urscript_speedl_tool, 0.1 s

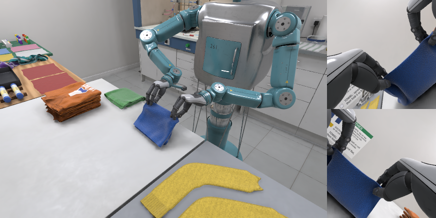R -55 442 742, -42 68 -60, -40 -73 -55, 4, tips 17 38 124, 21 57 127, 3 56 126. L 45 442 635, -62 68 -39, 58 73 37, 2, tips 16 -35 125, 22 -53 126, 4 -51 126. Base. Camera 1364, 0 54 84, 100 0 0

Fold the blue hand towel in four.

speedl(in_tool([0.002, -0.039, -0.003, 0.00, 0.00, 0.00]), a=5) # right
rq_move(255) # right
set_thumb([0.000, 0.000, 0.000]) # right
set_index([0.000, 0.000, 0.000]) # right
set_middle([0.000, 0.000, 0.000]) # right
speedl(in_tool([0.005, 0.040, -0.008, 0.00, 0.00, 0.00]), a=5) # left
rq_move(255) # left
set_thumb([0.000, 0.000, 0.000]) # left
set_index([0.000, 0.000, 0.000]) # left
set_middle([0.000, 0.000, 0.000]) # left
set_base([0.000, 0.000, 0.00])
